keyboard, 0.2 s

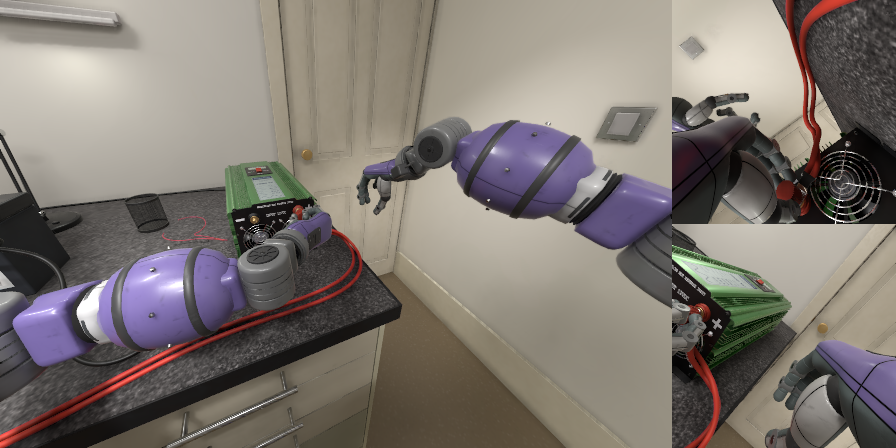R 86 221 508, -10 97 23, -53 -25 81, 29, tips 15 25 124, 24 70 126, 6 69 125, -10 40 66. L -76 232 458, -40 1 92, -92 -4 -40, 17, tips 14 -30 125, 24 -62 125, 7 -63 126, -10 -40 66. Base. Head 0 29. Camera 348, 0 48 88, 100 0 0

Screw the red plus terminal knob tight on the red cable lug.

L> k3 j7 x17 thumb 2 -19 -10 index -1 10 -4 middle -1 10 -6 ring 0 0 -2
